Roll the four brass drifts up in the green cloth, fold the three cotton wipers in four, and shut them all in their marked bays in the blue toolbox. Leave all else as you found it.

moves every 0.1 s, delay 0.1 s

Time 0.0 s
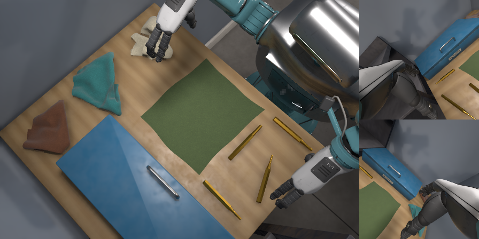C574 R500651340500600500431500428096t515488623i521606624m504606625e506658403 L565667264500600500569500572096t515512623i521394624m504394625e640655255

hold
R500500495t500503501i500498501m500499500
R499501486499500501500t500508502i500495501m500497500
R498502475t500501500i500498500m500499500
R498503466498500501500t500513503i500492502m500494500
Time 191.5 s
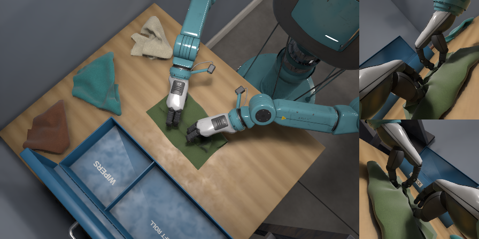C574 R500725315489591459475458413012t515534624i521561625m504561625e530696425 L515725302460591488586542528012t515466624i521440625m504439625e628686306

R498489499501499500500t500497501i500502500m500502500 L499492498t501505501i500498500m500499500
R497486500504496500500t500498500 L500487497500503497500t500504500
R496487502507492499500i500502500m500502500 L502485496501505494500t499500499m500499500
R495490504508490498500t500499500i500502500m500502500 L503487495502507492500t499500499i500498500m500498500
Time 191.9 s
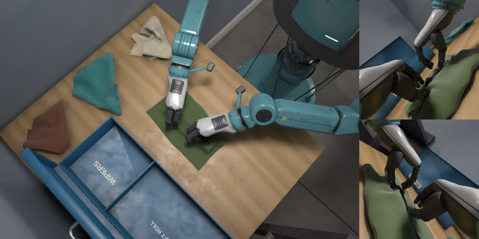C574 R499720315490592462479461410016t515531625i521562625m504562625e526691424 L516721302462592489588539526018t516471625i521438625m504438625e627682303

R495492505508489498500t500499500 L504491496502507492500i500498500m500498500
R496494505508489499500t500497500i500503500m500503500 L505493496502508492500t500502500i500497500m500497500
R496495505508489499500t500498500i500502500m500502500 L506495496502508492500m500497500
R497496505508489499500t500496500i500503500m500503500 L506495496501508492500t500503500i500497500m500496500
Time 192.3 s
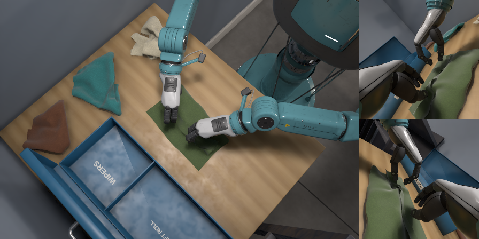C574 R498717318498596472493472404020t515529625i521564625m504565625e520684421 L518718300472596495594528517021t515471624i521436625m504436625e626674297

R497495506508489500500t500498500 L507496498501508492500t500502500m500498500
R498496507507488500500t500496500i500503500m500503500 L508496499501509493500t500503500i500496500m500497500
R499496508507488501500t500499500i500501500m500501500 L509496500501509493500i500498500
R500497509507488501500t500496500i500504500m500504500 L509497501500509493500t500504500i500496500m500496500e498486494
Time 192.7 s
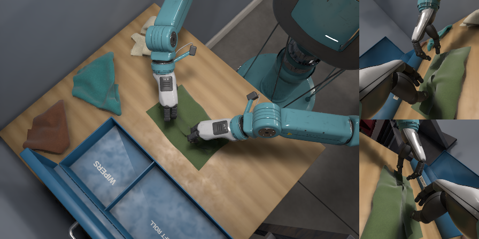C574 R497716321501599483509483402027t515526625i521567625m504568625e517679418 L521716300482598499598518505027t515474624i521432625m504432625e626668295

R501497510507488501500t500499500i500502500m500502500 L510498501500509493500t500502500i500499500m500498500e498488495
R502498511507489501500t500496500i500504500m500504500 L511498501500509493500t500504500i500497500m500497500
R502498510506489501500t500499500i500501500m500501500 L512498503500509493500t500502500
R502499510506489501500t500496500i500503500m500503500 L511498503500508494500t500503500i500496500m500497500
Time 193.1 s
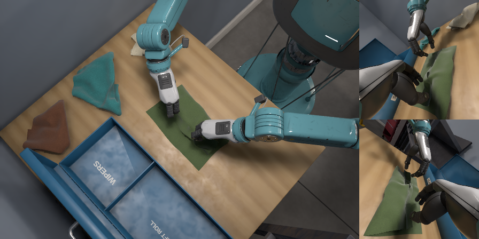C574 R497715326501600493526493404032t515523625i521571625m504571625e515675416 L526715300492600500599508492033t515477624i521430625m504429625e625664293

R502499509505490502500t500498500i500501500m500501500 L510499503500507495500i500498500
R502500508504493501500t501497500i500503500m500503500 L508500502499506496500t500502500i500498500m500498500
R501499506502495501500 L506500502499504497500
L503500501500502498500
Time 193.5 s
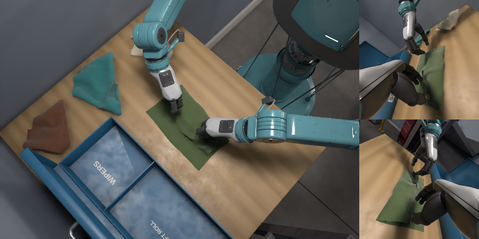C574 R498714330500600500539500408037t515521625i521573625m504573625e515673415 L530715301499600499598501482038t515479624i521427625m504426625e626663292

R500500501501499500500t500499500
hold
L500500500
hold
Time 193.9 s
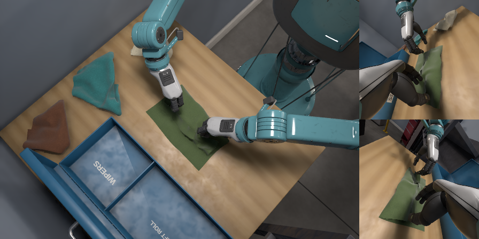C574 R498714330500600501540501408040t515520625i521574625m504574625e514673415 L531715301500600500598500481039t515480624i521426625m504426625e626663292

B505506494
B514517483
B524528471
B531536463
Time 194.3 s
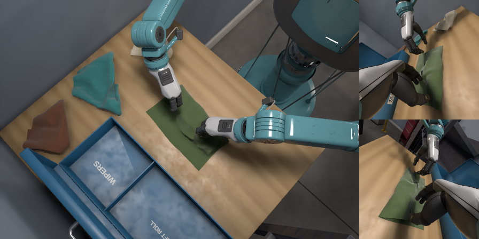C574 R496714329500600500537500407040t515520625i521574625m504574625e516673412 L528714299500600499597500477039t515480624i521426625m504426625e621663284

B535540459
B535539459
B530534464
B522526472
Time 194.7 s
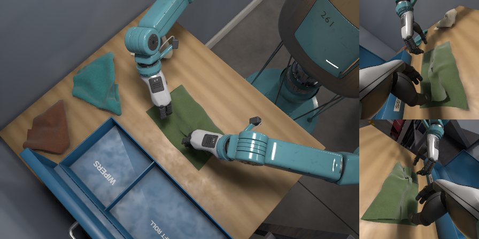C574 R489714323500600501525501403040t515520625i521574625m504574625e519673404 L517715290500600500594500466039t515480624i521426625m504426625e608663264

B512515484
hold
hold
hold
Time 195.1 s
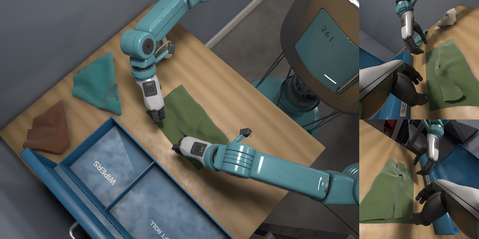C574 R486714322500600501521501402040t515520625i521574625m504574625e520673402 L513715287500600500592500462039t515480624i521426625m504426625e604663260

hold
hold
hold
hold
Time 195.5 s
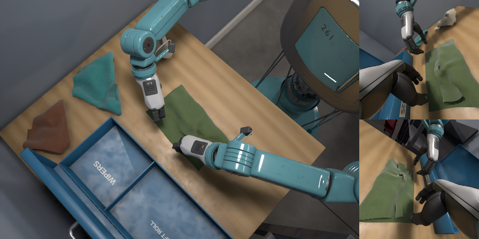C574 R487714322500600501521501402040t515520625i521574625m504574625e520673402 L513715288500600500592500462039t515480624i521426625m504426625e604663260

R498502499500498500500 L500502498500502500500
R497504497500496500500 L500504496500504500500
R495507495500494500500 L500507495500506499500
R494509494501493500500 L500510494500507499500
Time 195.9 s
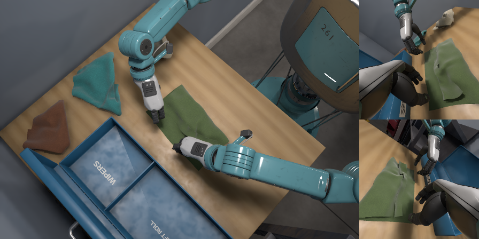C574 R485716321500600501526501404040t515520625i521574625m504574625e520672399 L513716286501600499590499457039t515480624i521426625m504426625e604663260

R494510494501493501500 L501511495500507499500
R495511495500493501500 L501512495500507500500
R496512496500494500500 L501512496500505500500
R497513497500495500500 L500512497500504500500
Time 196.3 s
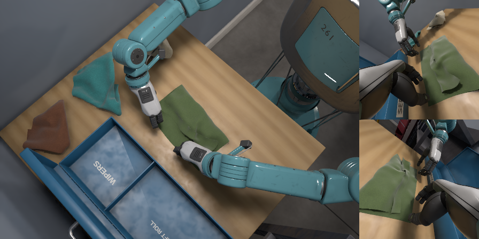C574 R483721319500600501536501407040t515520625i521574625m504574625e520670390 L514721284501600499586499449039t515480624i521426625m504426625e603666262

R498512498 L500511498500503500500
R499510499500498501500 L500510499500502500500
R499508500 L500507499
R500505500 L500504499
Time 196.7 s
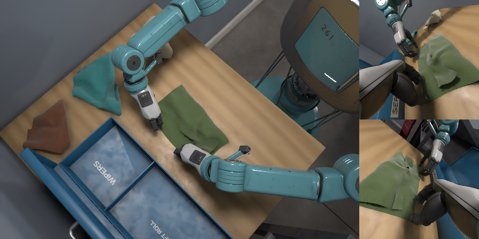C574 R482725319499600501539501408040t515520625i521574625m504574625e521669387 L514725283501600499584499446039t515480624i521426625m504426625e602667264

R500503500 L500502499
L500501500
hold
hold
hold
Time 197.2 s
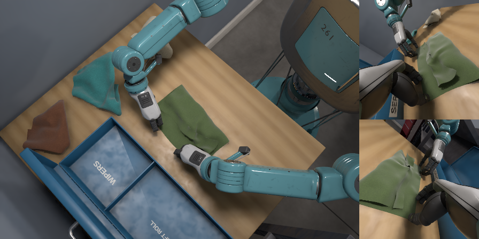C574 R482726319499600501539501408040t515520625i521574625m504574625e522669386 L514726283501600499584499446039t515480624i521426625m504426625e602668264

hold
hold
L500500501
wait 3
R500501500 L500501500
R501503501 L501503500
R501504501 L501505500
R500504501 L500505500
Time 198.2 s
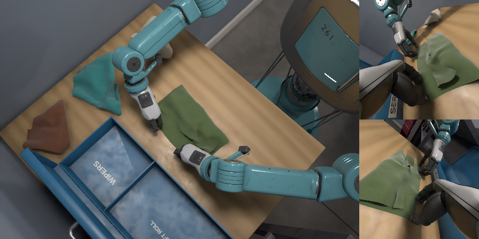C574 R483727319499600501539501408040t515520625i521574625m504574625e522670387 L514727284501600499584499446039t515480624i521426625m504426625e603668265

R500505500 L500505500
Ri500499500
Rt500506500i500496500m500495500 L500505500t500495500i500504500m500505500
R501505499t500506500 L499505501
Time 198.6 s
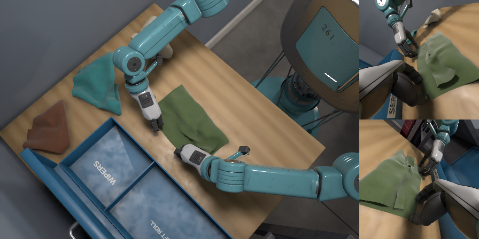C574 R483727319499600500539501408040t515519625i521573625m504574625e522670386 L514727284501600500584499446038t515480624i521427625m504426625e602668265

R501505498i500496500m500495500 L498505501t500495500m500505500
R501505498t500505500i500496500m500495500 L498506501t500495500i500504500m500505500
R501505498t500505500i500496501m500495500 L498505501m500505500
R501505498t500505500m500495500 L498505501t501495500i500503501m500505500
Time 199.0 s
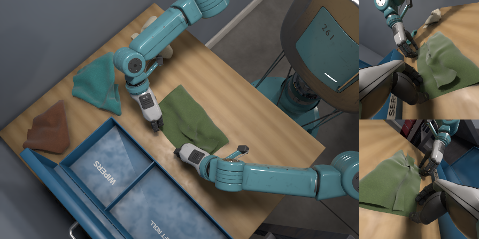C574 R483727318499600501539501408029t515525625i521569625m504568625e522670385 L513727284501600500584499446029t514476625i521432625m504433625e601668266

R501505498t500505500i500496500m500495500 L498505501t501495500i500503501m500505500
R501506498t500505500i500495500m500495500 L498506501t501495500i500504501m500505500
R501505498t500505500i500495500m500495500 L498506501t500495500i500505500m500505500
R501505498t500506500i500495500m500494500 L498505501t500495500i500505500m500505500
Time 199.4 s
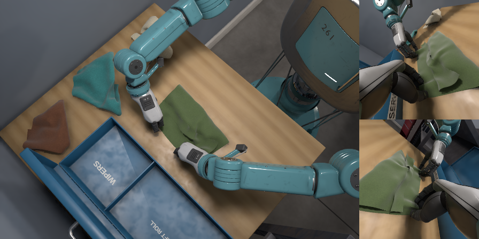C574 R484727316499600501539501408018t515530625i521564625m504561626e522670384 L512727285501600500584499446018t515470625i521437625m504439625e600668267

R501506498t500506500i500495500m500494500 L498506501t500495500i500505500m500505500
R501506498t500506500i500495500m500494500 L498505501t500494500i500505500m500505500
R501505497t500507499i500495500m500494499 L498505501t500494500i500505500m500505500
R501505497t500507499i500495500m500494500 L497506501t500494500i501505500m500505500
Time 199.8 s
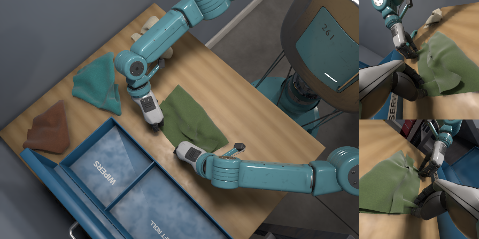C574 R484727315499600501539501408006t515535625i521558625m504555626e523669383 L511727286501600500584499446007t515466625i521443625m504445625e599668269

R501505498t500507499i500495500m500495500 Lt500493499i500505500m500505500
R500505499i500495500m500495500 L499506500t500491499i500505500m500506500
Rt500505500i500495500m500495499 L499505500t500490499i500505500m500505500
Rt500502499i500494499 Lt501492499i500506498
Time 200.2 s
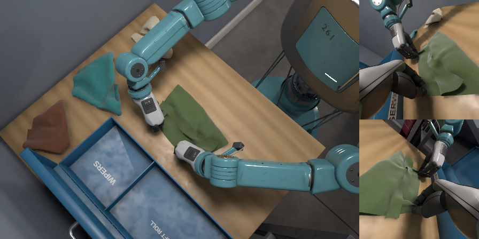C574 R485727314499600501539501408000t515538625i521553626m504550626e523669383 L510727286501600499584499446000t514462625i521448626m504451626e598667270

Rt500506499i500497499m500497499 Lt501492498i500504499m500502499
Rt500511497i500493498m501496498 L500506499t501488496i499507498m500504498
Rt501515496i499492497m501495498 Lt502484495i499508497
hold
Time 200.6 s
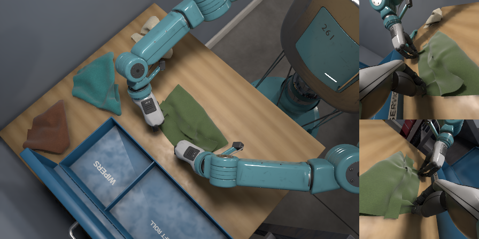C574 R485727314499600501539501408000t516538626i521552626m504548626e523669383 L510727286501600499584499446000t514461626i521449626m504454625e598667269

hold
R500504501t501519493i499488495m500494497 L500504500t502481493i498512495m501503498
R500502501t502523491i499485494m500493496 L500502500t502477491i498514494m501505497
R500499501 L501498501t503477491i498515494
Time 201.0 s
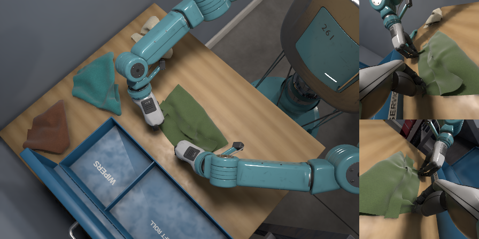C574 R485727314499600501539502408000t516539625i522552626m504546625e523669383 L510727286501600499584498446000t514460625i521449626m504456624e598667269

R501495502 L501495501
R502492502 L501492501
R502491502t502520492 L502491501
R502492501 L502491502
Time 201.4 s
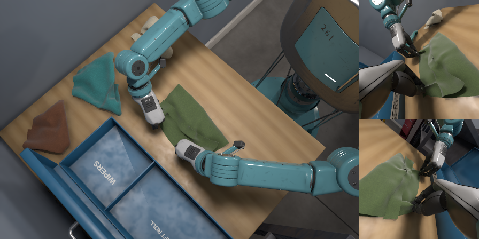C574 R485724315499600501539502408000t515542625i524552626m504543624e522670386 L511724287501600499584499446000t513460625i517449625m504456624e599667267

R502492501 L502492501
R502492502 L502492502
R502492503 L503492503
R502492503 L503493503
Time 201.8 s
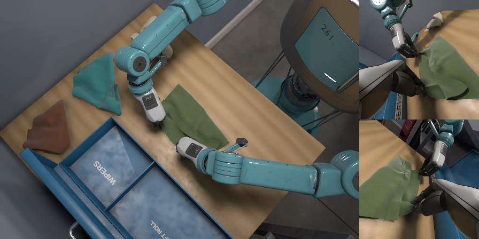C574 R486720316499600501539502408000t515542625i524553626m504543624e521670389 L512720288501600499584499446000t513460625i517449625m504456624e601665265

R503492502 L503493502
R504493502 L503493502
R504493503 L503492503
R503493504 L504492504
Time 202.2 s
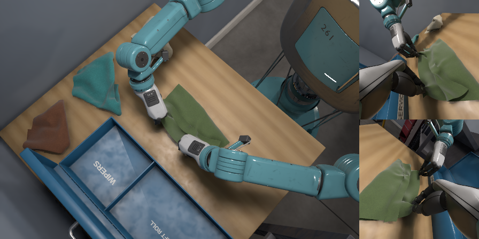C574 R488717317499600501539502408000t515542625i524553626m504543624e521671392 L513717289501600499584499446000t513460625i517449625m504456624e602665263

R503493503500500499500 L504493503
R504493503 L504494503
R504493503 L504494503
R504494504 L504494503
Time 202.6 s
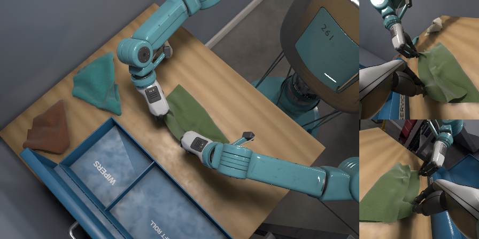C574 R489714319499600501539501408000t515542625i524553626m504543624e520671394 L515714290501600499584499446000t513460625i517449625m504456624e603664262

R503495503 L503495503
R502496502 L502496502
R501497501 L502497502
R501498501
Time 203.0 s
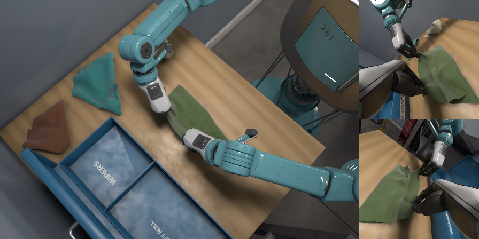C574 R490712319499600501539501408000t515542625i524553626m504543624e520671396 L516712291501600499584499446000t513460625i517449625m504456624e604663261

hold
hold
hold
hold
